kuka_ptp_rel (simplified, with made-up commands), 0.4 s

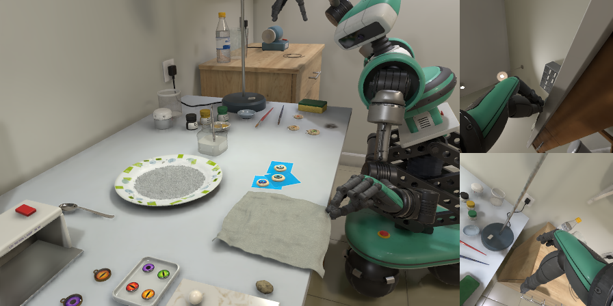R joints 159 11 -68 76 -93 112 -115, 521 28 323, 0 0 -100, 100 0 0, 96, tips 15 -12 123, 21 106 124, 4 106 125, -13 107 122, -28 104 102. L joints 31 23 104 91 92 -64 -91, 243 793 8, 63 71 -30, -43 0 -90, 0, tips 14 -40 126, 25 -48 125, 6 -50 126, -10 -40 66, -21 -39 59. Torso joints 15. Camera 210 1420 414, 35 -84 -42, -93 -37 -3

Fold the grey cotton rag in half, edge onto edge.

L: PTP_REL {A1 -0.50, A2 0.59, A3 -0.31, A4 1.13, A5 -0.90, A6 0.68, A7 1.97}
L: SET_thumb({thumb_x 1.3, thumb_y -16.0, thumb_z -6.3})
L: SET_index({index_x -2.7, index_y 6.9, index_z -2.8})
L: SET_middle({middle_x -0.8, middle_y 7.7, middle_z -3.6})
L: SET_ring({ring_x 0.1, ring_y 0.1, ring_z -4.2})
L: SET_little({little_x 0.7, little_y 0.0, little_z -3.5})
